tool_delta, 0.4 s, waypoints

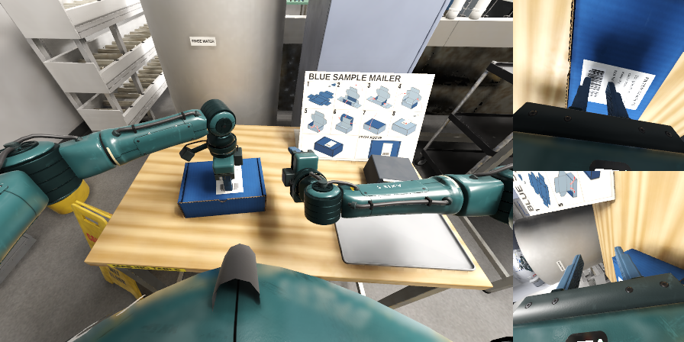R 97 384 394, -9 40 91, 3 92 -40, 55. L -80 444 372, 1 100 0, -10 0 100, 27. Base. Head -4 47. Camera 1335, 0 73 68, 100 0 0

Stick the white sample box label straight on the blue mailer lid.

R516493507498501500505 L500500492501500500501 B500500500 E501500
